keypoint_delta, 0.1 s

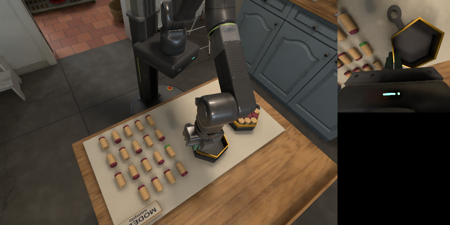R 122 572 246, -3 100 0, 97 3 23, 3. Base. Camera 632, 4 83 56, 100 -4 0

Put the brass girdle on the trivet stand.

R500502499489500499511500504 B500500500
